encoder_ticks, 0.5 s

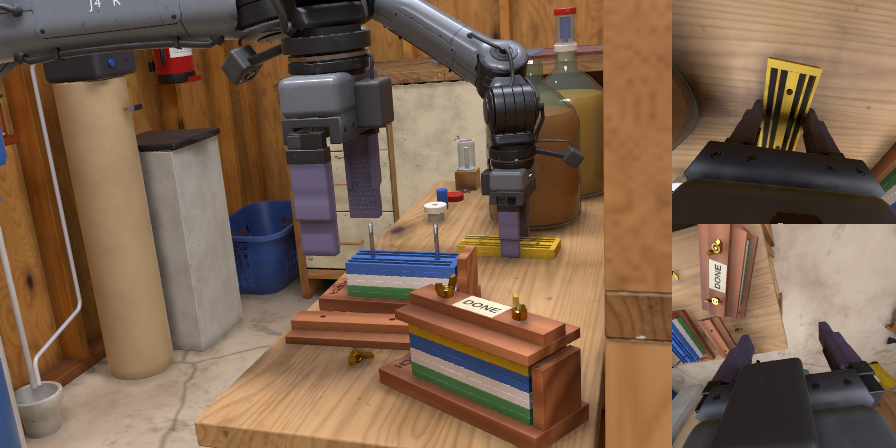R joints -26 15 -11 125 51 -101 -34, 262 -291 942, 0 0 -100, 0 -100 0, 94. L joints -3 31 -27 79 -45 -52 -114, 305 288 736, 0 0 -100, -7 -100 0, 55. Torso joints 678. Base. Camera 495 -854 1111, -38 89 -27, 93 36 -10
1758,2223,1924,3475,2633,894,1659,94,2010,2399,1743,2948,1539,1453,748,55,678,0,0,2048

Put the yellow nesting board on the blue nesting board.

1757,2224,1924,3476,2633,894,1659,94,1959,2391,1812,3079,1421,1372,844,45,678,0,0,2048
